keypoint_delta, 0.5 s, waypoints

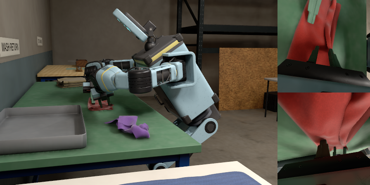R -262 321 1551, 13 79 -59, 97 1 22, 0. L -184 316 1473, 6 80 60, 95 -24 21, 33. Base. Camera 339, 0 17 99, 100 -1 0

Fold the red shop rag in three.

R500503499496502501504502503 L487519477519450538518474538 B500500500
